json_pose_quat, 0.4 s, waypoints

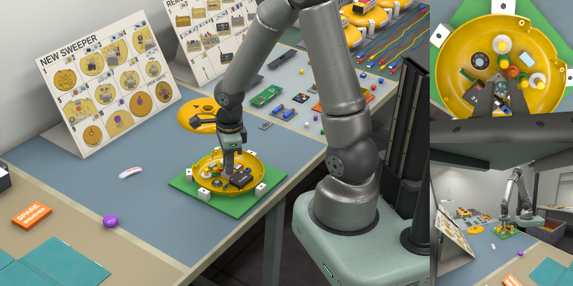R 208 -299 49, 0 0 -100, -20 -98 0, 21. Base. Camera 764 989 1112, -30 -76 -58, -93 37 0
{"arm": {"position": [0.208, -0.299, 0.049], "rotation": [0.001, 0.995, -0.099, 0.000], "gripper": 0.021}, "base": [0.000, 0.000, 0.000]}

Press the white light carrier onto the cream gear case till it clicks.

{"arm": {"position": [0.208, -0.299, 0.044], "rotation": [0.000, 0.995, -0.100, 0.000], "gripper": 0.000}}
